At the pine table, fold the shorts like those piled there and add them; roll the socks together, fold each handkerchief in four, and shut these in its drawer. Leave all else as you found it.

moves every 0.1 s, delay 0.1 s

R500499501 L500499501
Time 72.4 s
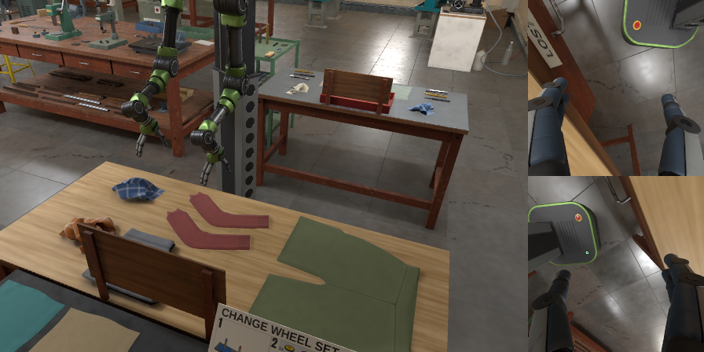C532 R374737686500600500427500432126t500425646i512574647m488574647e385657753 L454756656500600500573500568126t500575645i512426647m488426647e474663715

R499498500499499500500 L500498501500501501500
R496497499497498500500 L499497501499502501500
R492496497495497500500 L498495501499503503500
R487495496493496500500 L497493500499505504500
R483494494492495500500 L496491500499507505500
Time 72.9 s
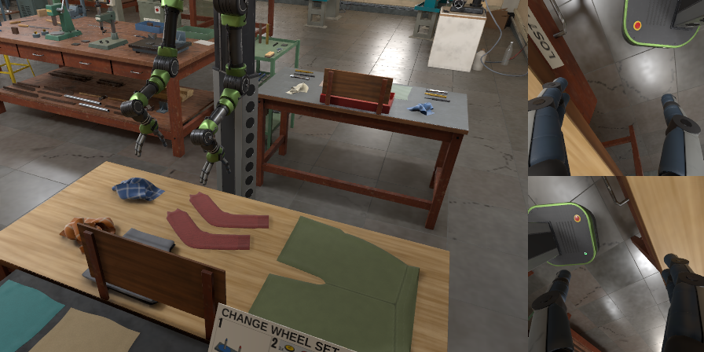C532 R372737685500600496429498430126t500425646i512574647m488574647e384658754 L453755656498600500575502566126t500575645i512426647m488426647e475663716

R479493493491494500500 L494490498499509506500
R475491491489492501500 L493488498499510506500
R470489491487490502500 L492485497499512507500
R466486492486488502500 L492482497498514508500
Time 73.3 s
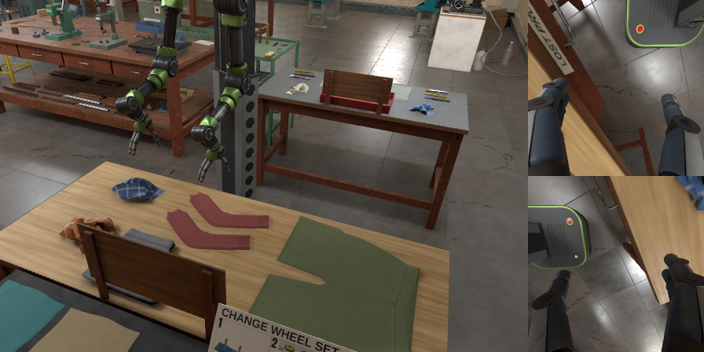C532 R365734682501599485435489425126t500425646i512574647m488574647e382658756 L451751655491600499581508558126t500575645i512426647m488426647e476663719

R463484494486487503500 L492480496498516509500
R461482496486486504500 L492478495497517509500
R460481498486485505500 L491477494497517508500
R459480501487484506500 L492476493497518507500
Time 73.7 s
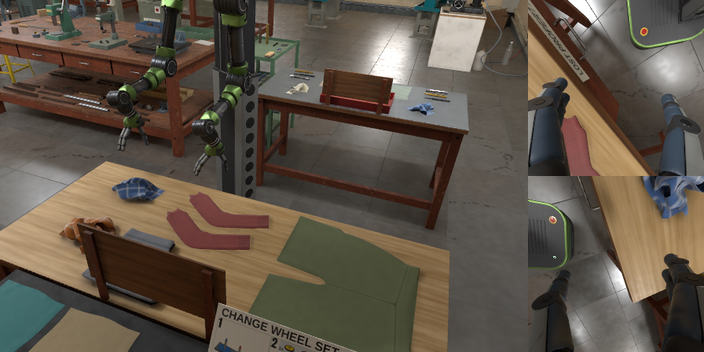C532 R352729679501595468448473419126t500425646i512574647m488574647e380659759 L447744653480598500589518541126t500575645i512426647m488426647e477662722

R459479504488484507500 L492475491497518507500
R460479508489484507500 L493475490497519507500
R461478511490484508500 L493474489497519506500
R462478514491484509500 L493474487497519505500
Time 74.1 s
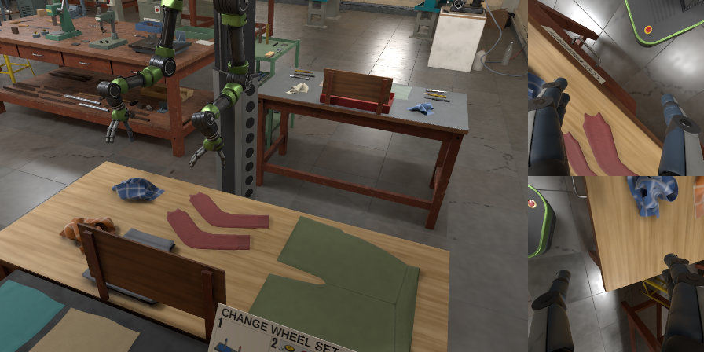C532 R337721680502589455467458415126t500425646i512574647m488574647e378659763 L444736650472596502594527520126t500575645i512426647m488426647e478662724

R463478517493483509500 L494474485496519504500
R464479521495483509500 L494474484496519504500
R465479523496483510500 L495473483496519503500
R466479527497484510500 L495473483496519502500
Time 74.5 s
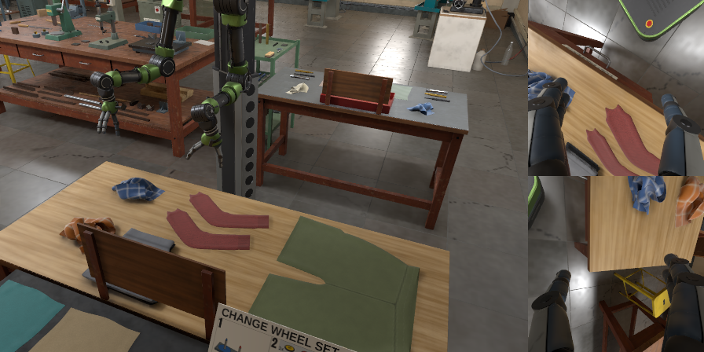C532 R324714686503585448489449415126t500425646i512574647m488574647e377660766 L442727645468595505595532496126t500575645i512426647m488426647e476662722

R468479530498484510500 L497473482496519502500
R469480533500484510500 L498473483495519501500
R470480535502483510500 L501473486495519500500
R471480538503484510500 L503473490495519499500
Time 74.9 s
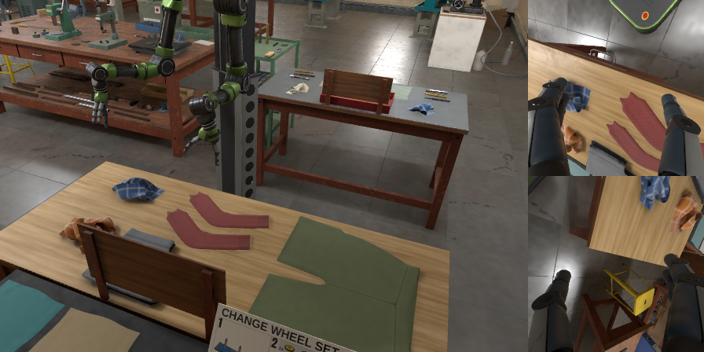C532 R313707696503585447513447416126t500425646i512574647m488574647e376661770 L440717639468594508590533473126t500575645i512426647m488426647e475663719

R473480541504484510500 L505473493495519499500
R475481544505484510500 L507472495495519498500
R476481547507485509500 L508472497495519497500
R478481549509485509500 L509473497495518496500
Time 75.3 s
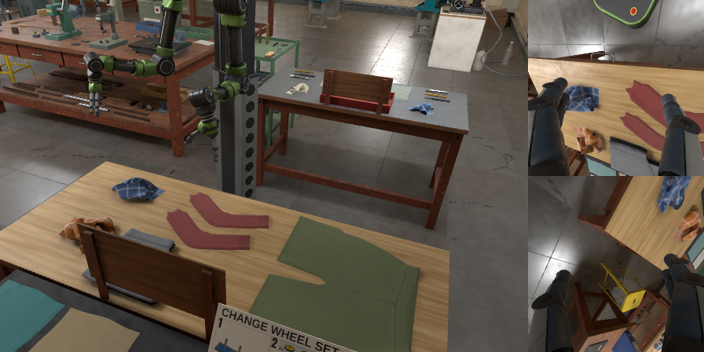C532 R303700711503588452535454419126t500425646i512574647m488574647e376661773 L442708636471595510582530451126t500575645i512426647m488426647e475663719

R479481551510486508500 L510473497495518496500
R482481553511486508500 L511473496495518495500
R483481556512487507500 L513472497495518494500
R486481557513487506500 L514472497494517494500
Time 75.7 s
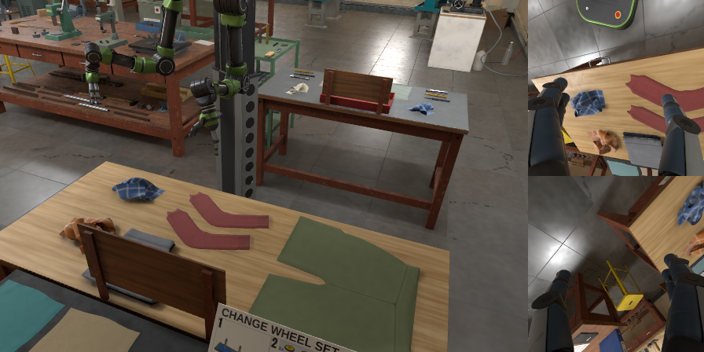C532 R296694729502593463553467422126t500425646i512574647m488574647e376662777 L446698634479597509570522432126t500575645i512426647m488426647e475663719

R488480558514488505500 L514473497494517493500
R491480557514489505500 L514474498495516493500
R493481555514490504500 L514475498495514493500
R496483550514492503500 L513478498496512493500
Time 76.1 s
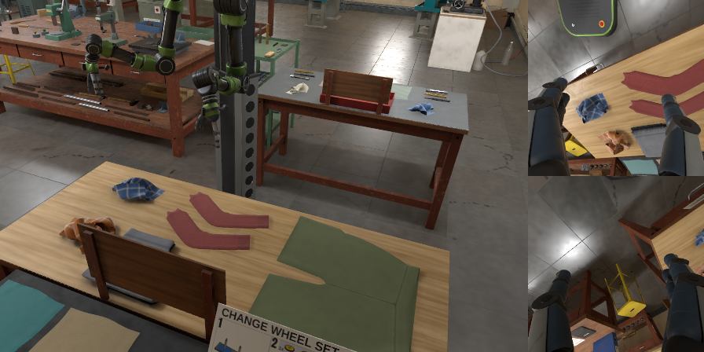C532 R292687749501598479565483426126t500425646i512574647m488574647e377662780 L450689633488599506557512418126t500575645i512426647m488426647e475663720

R498484545513493502500 L512480498496511494500
R499486538511494501500 L510483498496510494500
R500487533509496501500 L509485499497508495500
R501490526508497500500 L508488500498506496500
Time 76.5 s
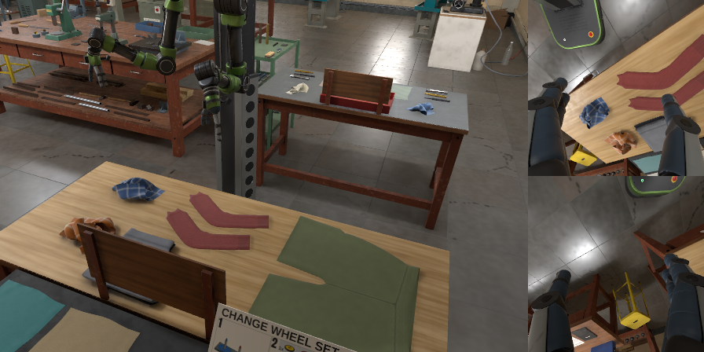C532 R291682765500600493572495431126t500425646i512574647m488574647e378662781 L454682632496600502546504411126t500575645i512426647m488426647e475663720

R502492521506498500500 L506490500498504497500
R501494514504498500500 L504494500499503498500
L503497500
R501498503
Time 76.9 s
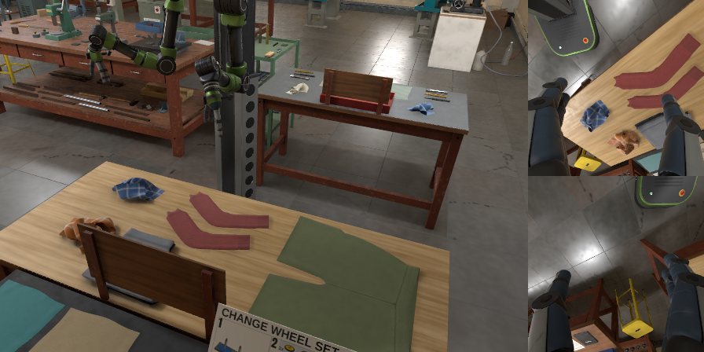C532 R291679772500600500574499433126t500425646i512574647m488574647e378662782 L456679632500600500541500409126t500575645i512426647m488426647e475663720

hold
hold
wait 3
R502499501 L502499502
hold
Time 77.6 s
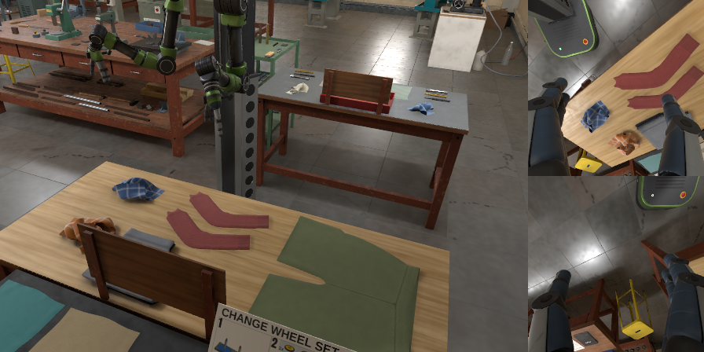C532 R291679772500600500574500433126t500425646i512574647m488574647e378662782 L456679632500600501541500409126t500575645i512426647m488426647e475663720

hold
hold
L501500500
B500501501
B500505502
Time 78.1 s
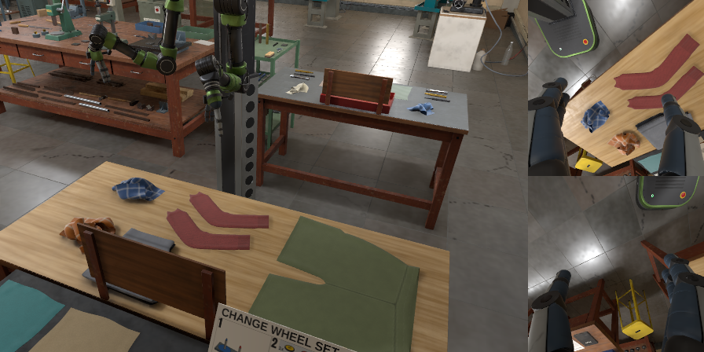C532 R291679772500600500574500433126t500425646i512574647m488574647e378662782 L457679632500600501541500409126t500575645i512426647m488426647e475663720

B500511503
B499517505
B499522508
B499528509
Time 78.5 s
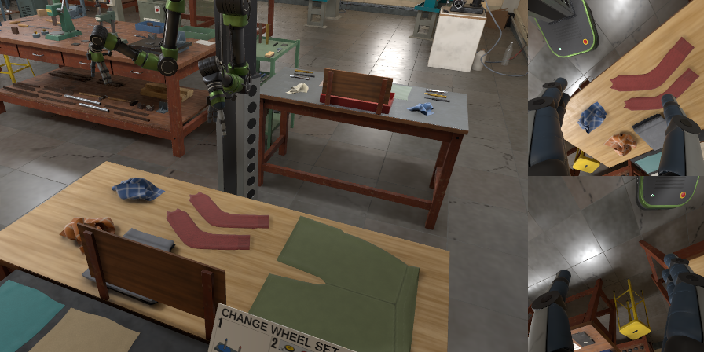C532 R296679765500600500575499434126t500425646i512574647m488574647e383662776 L463679628500600500542500409126t500575645i512426647m488426647e480663716

B499533511
B498537512
B498541514
B498546515
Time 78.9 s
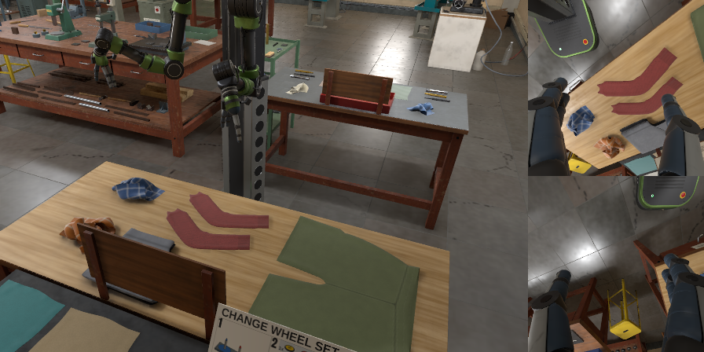C532 R307679748500600500577500437126t500425646i512574647m488574647e394662762 L480679617500600500546500411126t500575645i512426647m488426647e494663706

B497550517
B497553518
B497557519
B497560520
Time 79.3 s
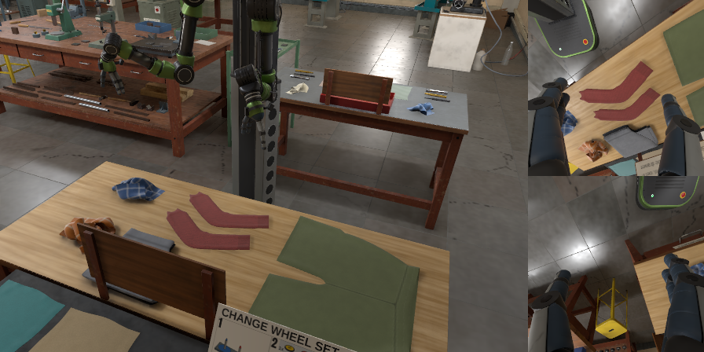C532 R325679724500600500581500441126t500425646i512574647m488574647e411662743 L505679603500600500551500414126t500575645i512426647m488426647e514663693

B496563521
B496565522
B497567522
B497568523
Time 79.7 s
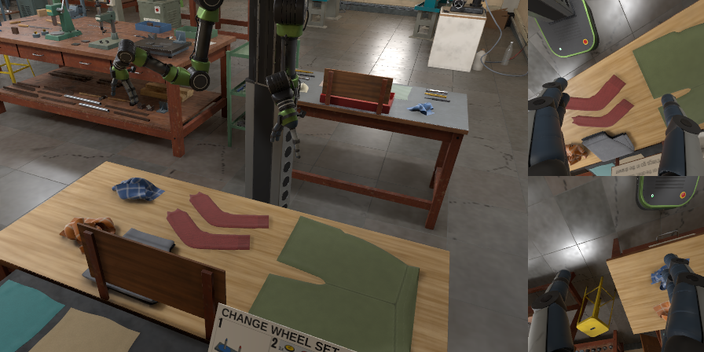C532 R349679697500600500585500447126t500425646i512574647m488574647e433662721 L536679588500600500556500417126t500575645i512426647m488426647e539663678

B496570523
B496570524
B496570524
B496570523
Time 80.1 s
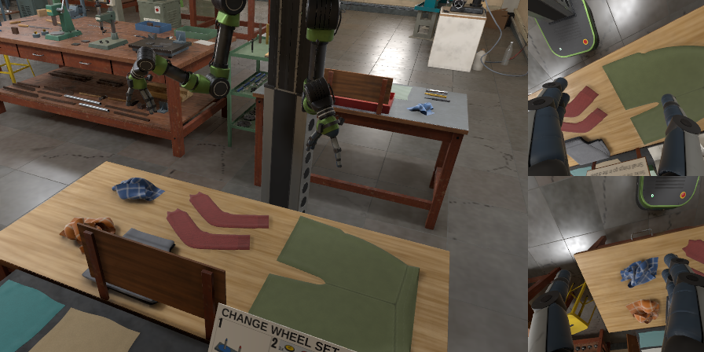C532 R377679668500600500588500453126t500425646i512574647m488574647e459662699 L571679573500600501562501422126t500575645i512426647m488426647e567663664

B496569523
B496568523
B496567522
B497565521
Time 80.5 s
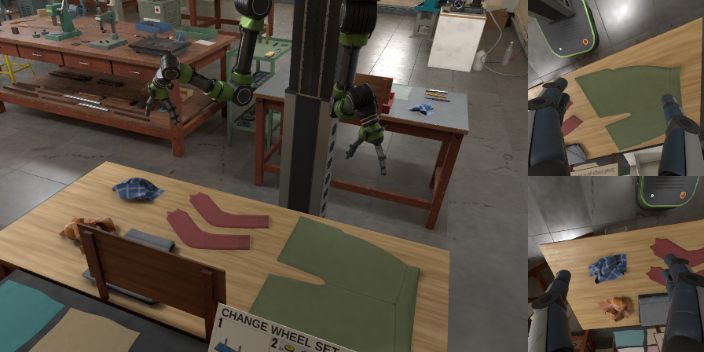C532 R406679643500600500591500459126t500425646i512574647m488574647e485662680 L607679562500600501567501426126t500575645i512426647m488426647e596663652

B497562521
B497559520
B497556519
B497553518
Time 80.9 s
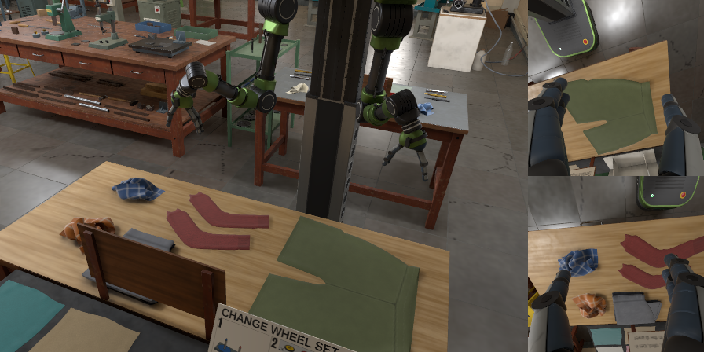C532 R433679622500600500594500465126t500425646i512574647m488574647e509662664 L638679554500600501572501430126t500575645i512426647m488426647e622663643

L499499502 B497549517
B498545515
B498540513
B498536512
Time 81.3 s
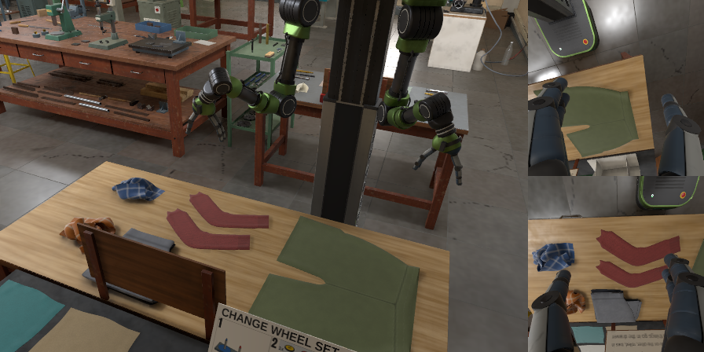C532 R454679608500600500595500469126t500425646i512574647m488574647e528662653 L662679549500600501575501434126t500575645i512426647m488426647e642663638

B499531511
B499526509
B499520507
B499515505
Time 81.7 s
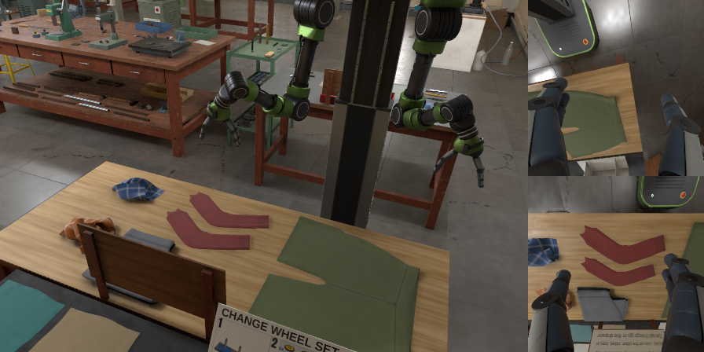C532 R467679600500600500596500472126t500425646i512574647m488574647e540662647 L677680547500600501577501436126t500575645i512426647m488426647e654663635

B500510503
hold
hold
hold
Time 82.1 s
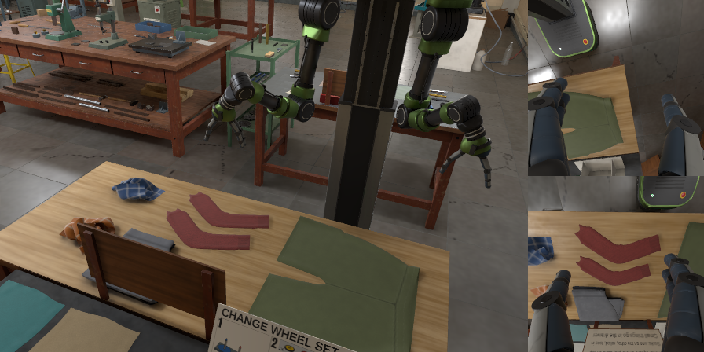C532 R469679599500600500596500473126t500425646i512574647m488574647e542662646 L680679547500600501577501437126t500575645i512426647m488426647e656663634

hold
hold
hold
hold
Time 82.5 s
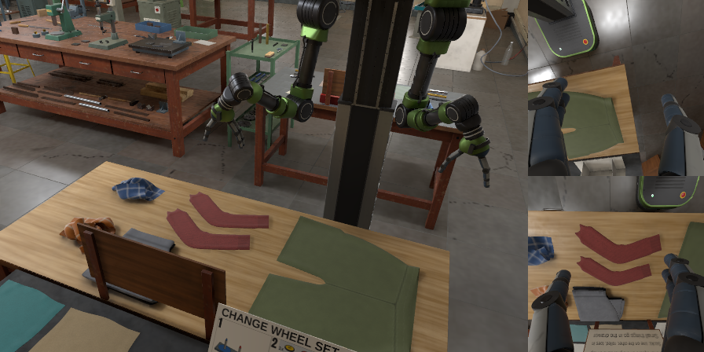C532 R469679599500600500596500473126t500425646i512574647m488574647e542662646 L679679547500600500577500437126t500575645i512426647m488426647e656663634

B504501500
B514502499
B525503499
B535505498
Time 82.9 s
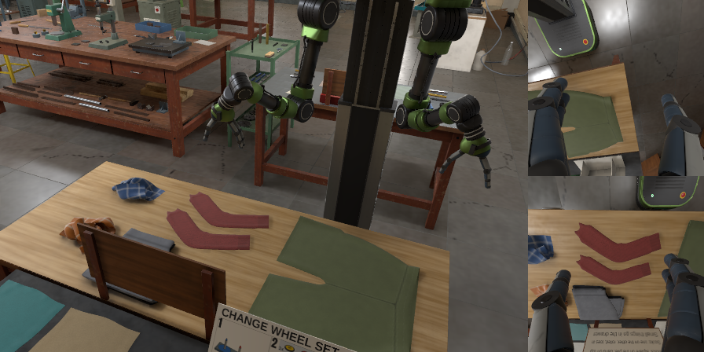C532 R468678595500600499596500472126t500425646i512574647m488574647e541662641 L678679543500600500577500436126t500575645i512426647m488426647e655663628

B543506498
B549507498
B553507498
B554507497
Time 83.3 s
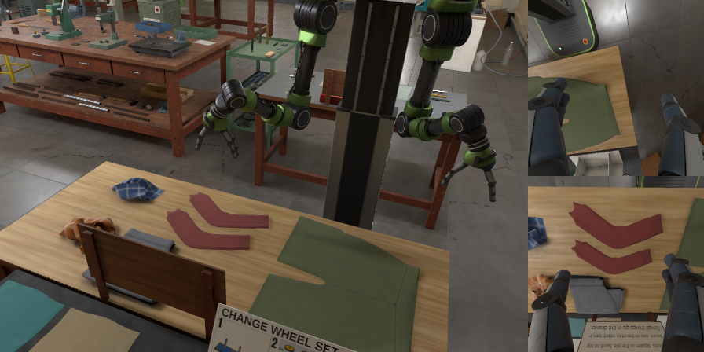C532 R463679573500600500596500472126t500425646i512574647m488574647e536662620 L672679520500600501577500436126t500575645i512426647m488426647e650663607

B552507497
B548507498
B541506498
B533505498
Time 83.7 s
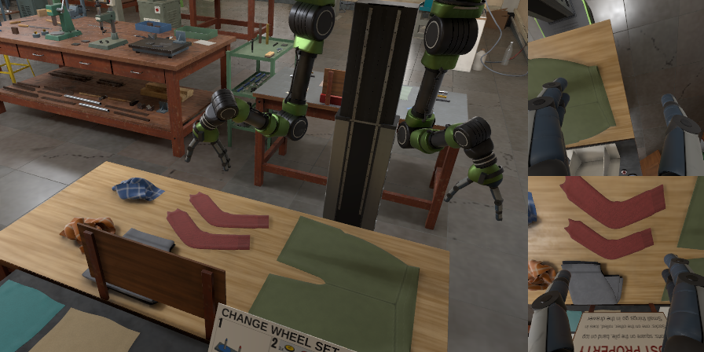C532 R457679553500600500596500471126t500425646i512574647m488574647e531662600 L666679498500600501576501435126t500575645i512426647m488426647e645663587

B524503499
B513502500
hold
hold
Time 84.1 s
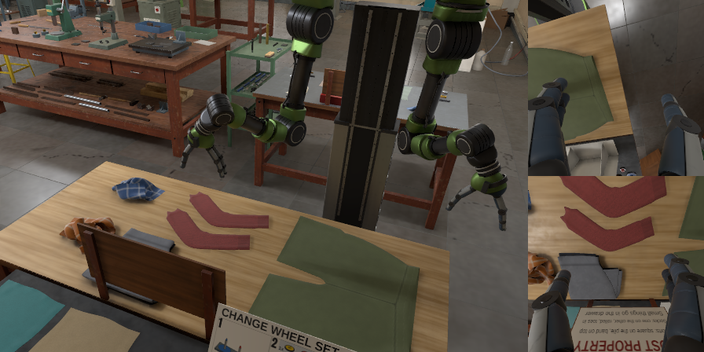C532 R456679547500600500596500471126t500425646i512574647m488574647e530662594 L665679492500600501576501435126t500575645i512426647m488426647e643663580

hold
hold
hold
hold
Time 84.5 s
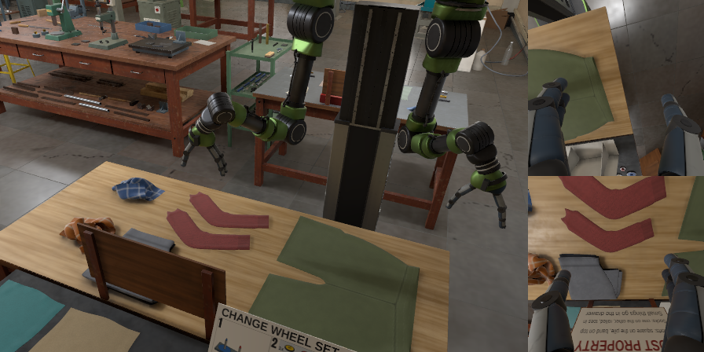C532 R456679548500600500596500471126t500425646i512574647m488574647e530662594 L665679493500600500576500435126t500575645i512426647m488426647e644663580

hold
hold
hold
hold
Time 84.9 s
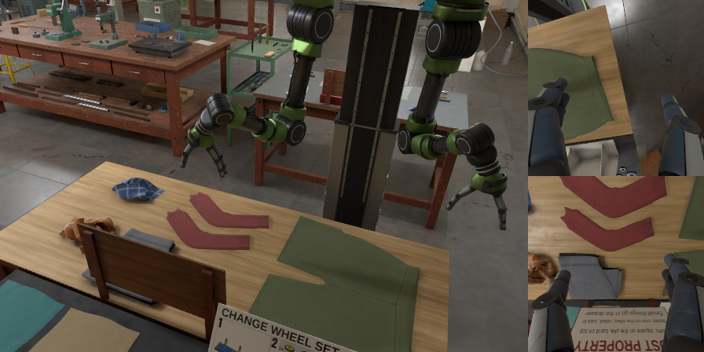C532 R456679548500600500596500471126t500425646i512574647m488574647e530662594 L665679492500600501576501435126t500575645i512426647m488426647e644663580

hold
hold
hold
R501503501e500504500 L501504501e500504500
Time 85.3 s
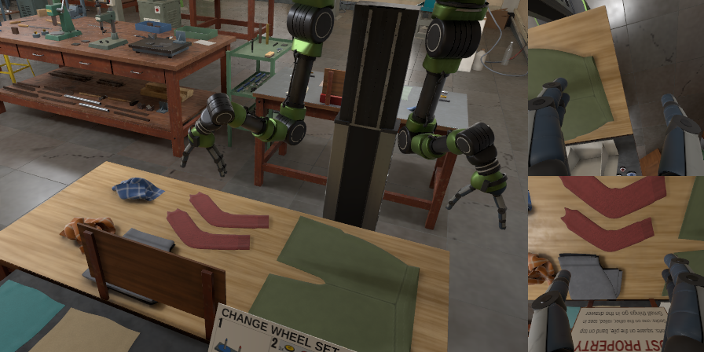C532 R456679548500600500596500471126t500425646i512574647m488574647e530662594 L665679492500600501576500435126t500575645i512426647m488426647e644663580

R501510502e500511500 L501510502e500511500
R501519502e500519500 L501519502e500519500
R501526501e501524501 L501526501e500524501
R500531501e502526501 L500531501e500525503
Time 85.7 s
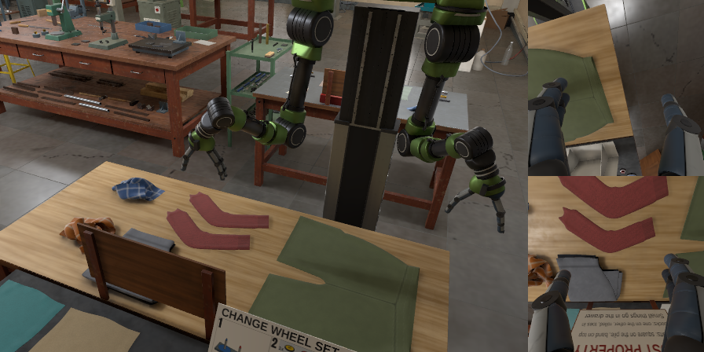C532 R456685548500600500596500471126t500425646i512574647m488574647e530668594 L665685492500600501576500435126t500575645i512426647m488426647e643668580

R500529500e501526501 L500530500e500525502
R500526501e500525500 L500527501e500525501
R501525501e500525500 L501526501e500525500
R501525501e500525500 L501525501e500525500
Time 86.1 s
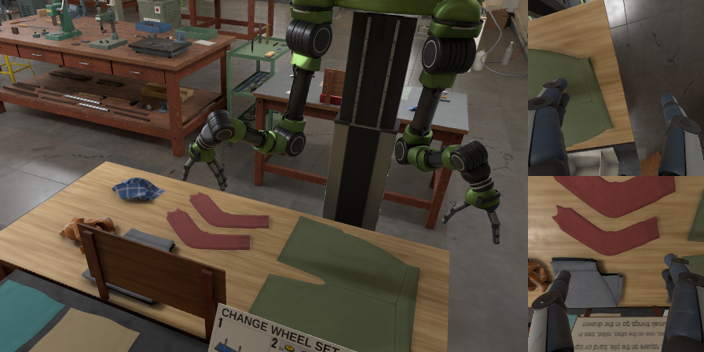C532 R456695548500600500596500471126t500425646i512574647m488574647e530677594 L665695492500600501576500435126t500575645i512426647m488426647e643677581

R501525501e500525500 L501524501e500525500
R501523501e499525499 L500523501e500525499
R501524501e499525499 L500524501e500526499
R500521501e498526499 L500522501e500526498
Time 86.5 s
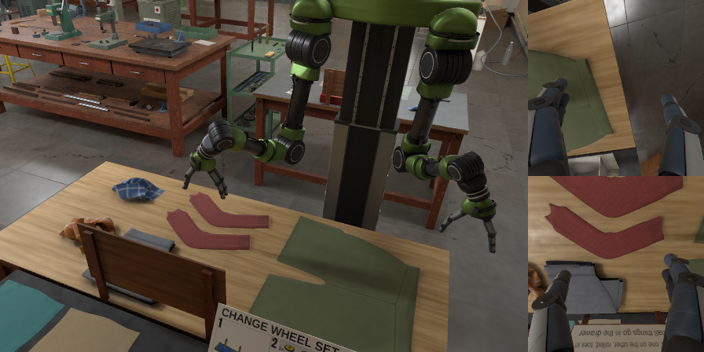C532 R456704548500600500596500471126t500425646i512574647m488574647e530685594 L665704492500600500576500435126t500575645i512426647m488426647e643685581

R500516501e497523498 L501516501e500524496
hold
hold
hold
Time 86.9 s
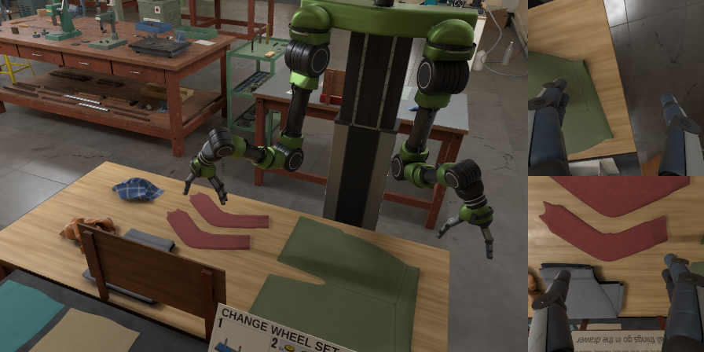C532 R456708548500600500596500471126t500425646i512574647m488574647e530691594 L665708492500600500576500435126t500575645i512426647m488426647e644692580

hold
R503500497500499500500t500506500i500494500m500494500 L498501498500501500500t500494500i500506500m500506500
R506500492500497500500t500512500i500488500m500488500 L495500495500502500500t500488500i500512500m500512500
R510500485500495500500t500511500i500489500m500489500 L491500490500503500500t500488500i500512500m500512500
R513500479500493500500t500511499i500490499m500490499 L488501487500504500500t500489500i500511500m500511500
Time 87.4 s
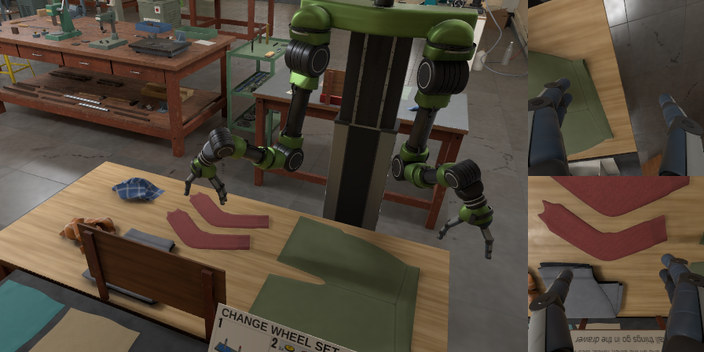C532 R457708546500600500596500473114t500433646i512565647m488565647e530691593 L664708491500600500575500434115t500567646i512435647m488435647e644692578

R517500472500491500500t500511500i500489500m500489500 L484502483500506500500t500489500i500511500m500511500
R520501467500489500500t500511500i500489500m500489500 L480502479500507500500t500489500i500511500m500511500
R523502461499488500500t500512500i500488500m500488500 L477502475500509501500t500489500i500511500m500511500
R525503457499486500500t500511500i500489500m500489500 L474503472500510501500t500489500i500511500m500511500
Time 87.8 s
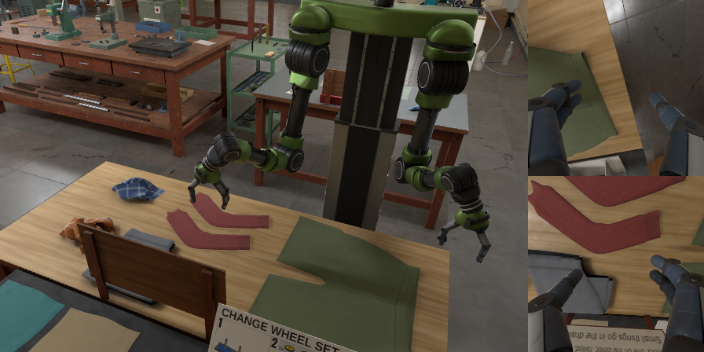C532 R462708536500600501599500484089t500446646i512552647m488552647e530691591 L658709485500600501570500429089t500553646i512448647m488448647e645692572

R526504454499485500500t500511500i500489500m500489500 L473504470499510501500t500489500i500511500m500511500
R527505453500484500500t500512500i500488500m500488500 L472506470499511500500t500489500i500511500m500511500
R527506453500484500500t500512500i500488500m500488500 L472507470499511500500t500489500i500512500m500512500
R526507452499484499500t500503500i500498500m500498500 L471508471500511500500t500499500i500501500m500501500
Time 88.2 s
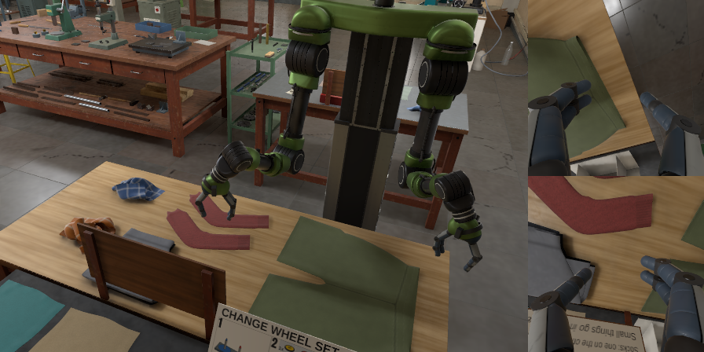C532 R471710519500600501600500502061t500460646i512539647m488539647e530690585 L648710474500600501561500421063t500540646i512461647m488461647e645693564

R525507452499484499500t500513497i500490498m500490498 L471508471500511501500t500491498i500507499m500507499
R524508452499484499500t500502500i500499500m500499500 L472509472499511501500t500496500i500504500m500504500
R524509452499483500500t500512497i500490498m500490498 L472510472499511501500t500495500i500505500m500505500
R524510452499483500500t500499501i500499501m500499501 L472511472499512501500t500493499i500506499m500506499
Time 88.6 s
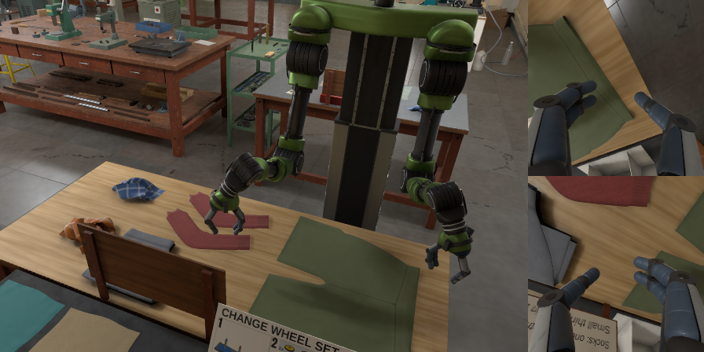C532 R479713502500600501598500521046t500469645i512532646m488532646e530688578 L638714464500600501550501413049t500533645i512467647m488467647e643692556

R523511452499483500500t500507499i500494499m500494499 L471512472499512500500t500482495i500514497m500514497
R522511452499483500500t500496502i500502501m500502501 L471513473499512500500t500500501i500501500m500501500
R522512452499484500500 L471514473500512500500t500505501i500497501m500497501
R522514453499484500500t500495501 L472514473500512501500
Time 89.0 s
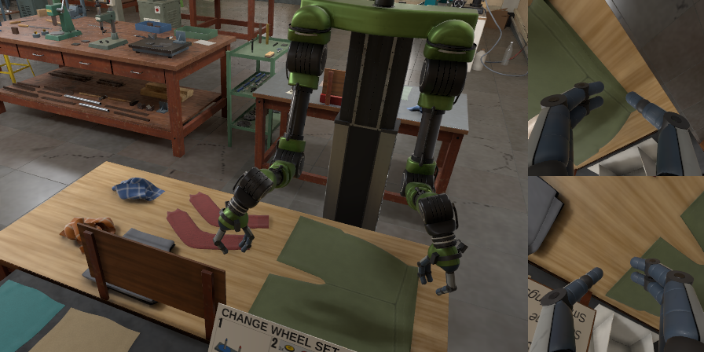C532 R487717485500600501591500541039t500472645i512529646m488529646e530685569 L628718454501600501537500407033t500525644i512474646m488474646e641691548

R520518454499485500500 L473517475499512501500
R519522454499485500500 L474520477499512501500
R517525456499486500500 L475523478499511500500
R516527458499486500500 L476525479499511500500
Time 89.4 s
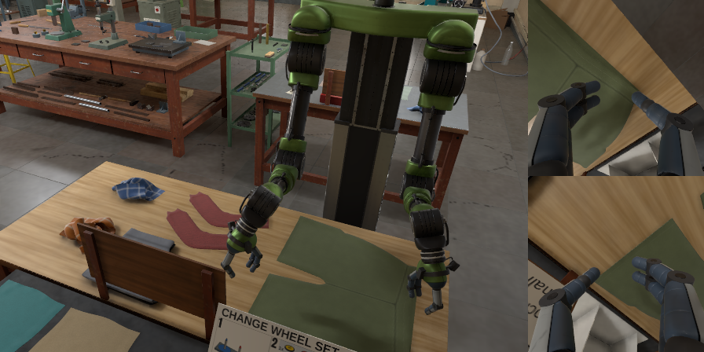C532 R494724468500600501582500557045t500468646i512530647m488530647e530680559 L618725445500600501523501403044t500531645i512470647m488470647e638689541

R514527461499487500500 L478525482499510501500
R512525465499489500500 L481524485499509501500
R509522471499491500500 L484521488500508501500
R508518477499492500500 L487517490500506500500
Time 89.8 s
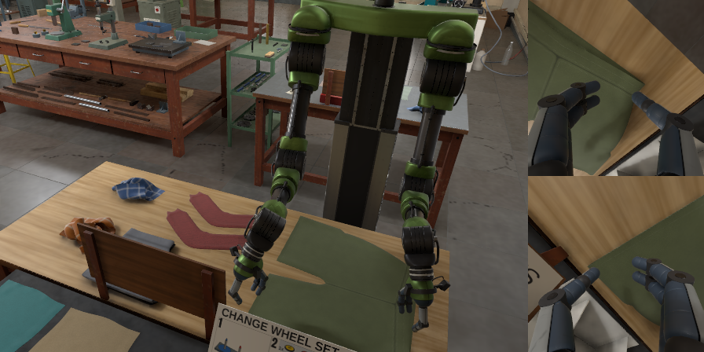C532 R498733454500600501573499569045t500468646i512530647m488530647e530673549 L610734438500600501511501401044t500531645i512470647m488470647e636688537

R506514483499494500500 L490513493499505500500
R504510488499495500500 L493510496499504500500
R502505493 L496505498
L498501499
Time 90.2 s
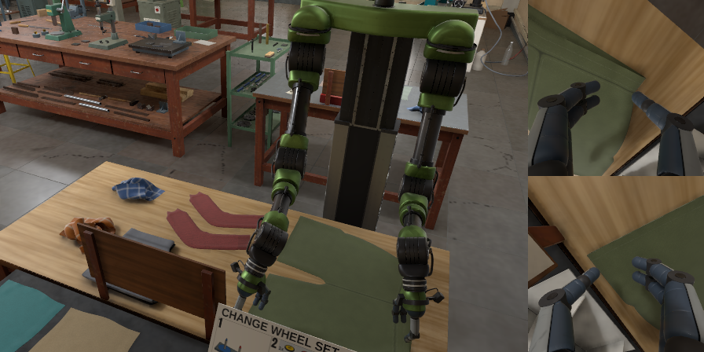C532 R500738448500600501567500574045t500468646i512530647m488530647e530669544 L607739436500600500505500400044t500531645i512470647m488470647e635687535

hold
hold
R500500502
hold
hold
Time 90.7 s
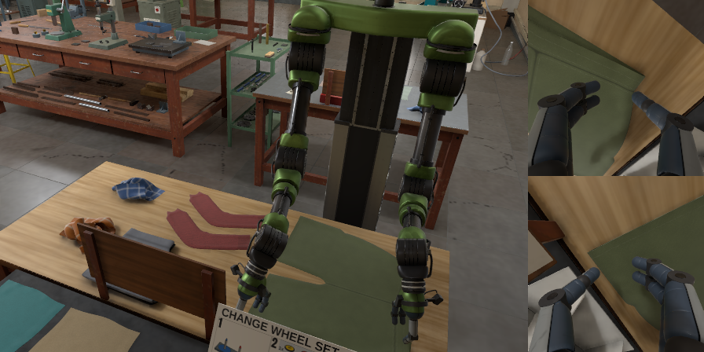C532 R500739447500600500567500574045t500468646i512530647m488530647e530669544 L607739435500600500505500400044t500531645i512470647m488470647e635687535

hold
R499499501
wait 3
L500500501
R500504501e499503498 L500505501e499504498
R500512501e499511498 L500512501e499512498
